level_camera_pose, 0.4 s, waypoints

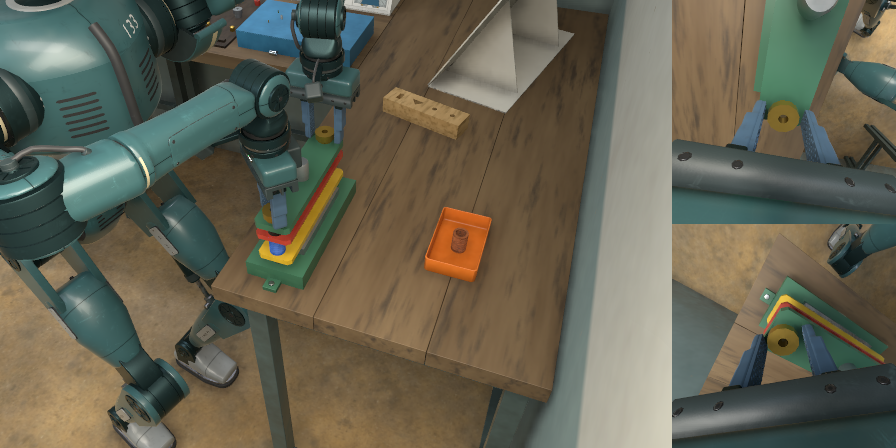R -103 623 660, -1 100 1, -41 -1 91, 42. L -29 624 852, 0 100 1, -94 -1 35, 42. Base. Camera 765, -1 70 71, 100 2 0
R474656415499600501459499591042 L493656463500600501406499535042 B500500500

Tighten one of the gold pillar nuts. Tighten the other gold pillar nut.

R474656415499600501404499527042 L493656463499600500413499451042
